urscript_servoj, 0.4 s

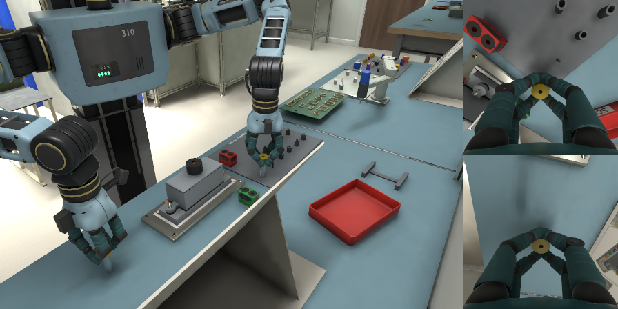R joints 88 45 -93 86 -91 85 -164, 533 -227 59, 0 0 -100, 90 43 0, 0, tips 19 -3 130, 19 4 130, -19 4 130, -19 -2 129. L joints 114 40 -126 98 -74 68 109, 492 195 66, 0 0 -100, 52 86 0, 0, tips 19 6 132, 19 -8 132, -19 -8 132, -19 9 132. Torso joints 679. Base. Camera 997 -270 508, -68 50 -53, 60 80 -2
servoj([1.5336, 0.7775, -1.6308, 1.5055, -1.5934, 1.4804, -2.8604]) # right
rq_move(255) # right
set_thumb([0.019, -0.003, 0.130]) # right
set_index([0.019, 0.004, 0.130]) # right
set_middle([-0.019, 0.004, 0.130]) # right
set_ring([-0.019, -0.002, 0.129]) # right
servoj([1.9815, 0.6999, -2.1944, 1.7165, -1.2970, 1.1896, 1.8960]) # left
rq_move(255) # left
set_thumb([0.019, 0.006, 0.132]) # left
set_index([0.019, -0.008, 0.132]) # left
set_middle([-0.019, -0.008, 0.132]) # left
set_ring([-0.019, 0.009, 0.132]) # left
set_torso([0.679])
set_base([0.000, 0.000, 0.0000])

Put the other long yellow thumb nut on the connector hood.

servoj([1.5522, 0.7837, -1.6213, 1.5167, -1.5826, 1.5034, -2.8565]) # right
set_thumb([0.019, 0.002, 0.128]) # right
set_index([0.019, -0.005, 0.126]) # right
set_middle([-0.019, -0.002, 0.127]) # right
set_ring([-0.019, 0.004, 0.127]) # right
servoj([2.0530, 0.7173, -2.1553, 1.7267, -1.2464, 1.2766, 1.9028]) # left
set_thumb([0.019, -0.002, 0.128]) # left
set_index([0.019, 0.004, 0.126]) # left
set_middle([-0.019, 0.003, 0.127]) # left
set_ring([-0.019, -0.003, 0.126]) # left
set_base([0.000, 0.000, -0.0001])
